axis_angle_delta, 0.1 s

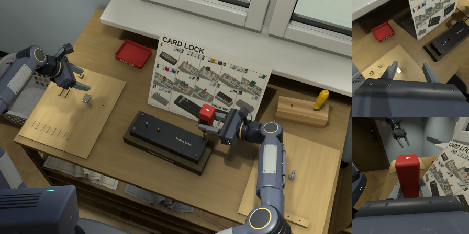R 566 -164 232, 7 95 -31, 100 -7 0, 42. L 568 289 230, 40 -40 -82, -71 -71 0, 68. Base. Camera -81 -298 1413, 46 17 -87, 36 -93 1

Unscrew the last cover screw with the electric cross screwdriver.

right position: 0.0 0.0 -0.3; rotation: -0.94 -0.27 -0.20 0.1; gripper: 3.2
left position: 0.0 0.0 0.0
